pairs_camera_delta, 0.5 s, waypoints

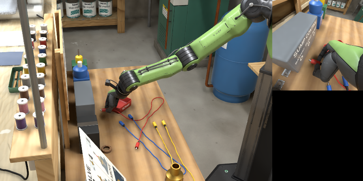R -131 95 1545, -37 89 25, -17 -33 93, 2, tips 18 35 106, 19 57 107, 6 45 63, -10 43 56. Base. Camera 949, 2 -84 -53

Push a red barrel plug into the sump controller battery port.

position x=-17 y=+2 z=-5 rotation rx=-1.0 ry=+0.6 rz=-1.9 grip=-2 thumb thumb_x=+1 thumb_y=+9 thumb_z=-4 index index_x=+1 index_y=-9 index_z=-5 middle middle_x=+0 middle_y=+0 middle_z=+0 ring ring_x=+0 ring_y=-1 ring_z=+1 | base forward=+0 left=+0 turn_left=+0.0
